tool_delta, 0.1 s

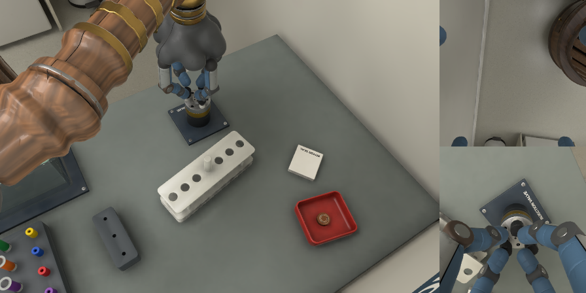R -45 556 469, -1 100 0, 75 0 67, 23, tips 0 -21 179, 21 0 179, 0 21 179, -21 0 179. L -165 578 964, 0 100 0, -6 0 -100, 195, tips 0 110 179, 110 0 179, 0 -110 179, -110 0 179. Base. Camera 688, 2 86 50, 100 -2 0

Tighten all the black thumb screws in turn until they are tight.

R495501499501500455501t500500500i500500500m500499500r500500500 L500500500500500500500 B500500500
